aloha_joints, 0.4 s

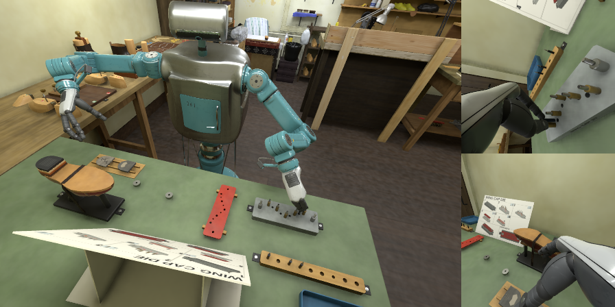R joints 89 80 -64 117 100 -55 42, 492 -264 1045, -5 57 -82, 100 9 0, 96, tips 15 -12 123, 21 106 124, 4 106 125. L joints 33 51 -10 115 11 -97 21, 511 487 914, -6 51 -86, -95 -29 -10, 0, tips 15 -36 124, 16 -54 126, 6 -45 63. Torso joints 235. Base. Camera 953 332 1478, -73 -16 -66, -26 97 6
[0.569, 0.894, -0.181, 2.008, 0.195, -1.701, 0.364, 0.00, 0.015, -0.036, 0.124, 0.016, -0.054, 0.126, 0.006, -0.045, 0.063, 1.545, 1.404, -1.111, 2.035, 1.749, -0.957, 0.734, 1.00, 0.015, -0.012, 0.123, 0.021, 0.106, 0.124, 0.004, 0.106, 0.125, 0.235, 0.000, 0.000, 0.000]

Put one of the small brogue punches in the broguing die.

[0.562, 0.889, -0.185, 1.998, 0.190, -1.689, 0.367, 0.00, 0.016, -0.044, 0.122, 0.017, -0.046, 0.123, 0.006, -0.045, 0.063, 1.545, 1.404, -1.111, 2.035, 1.749, -0.957, 0.734, 1.00, 0.015, -0.012, 0.123, 0.021, 0.106, 0.124, 0.004, 0.106, 0.125, 0.235, 0.000, 0.000, 0.000]
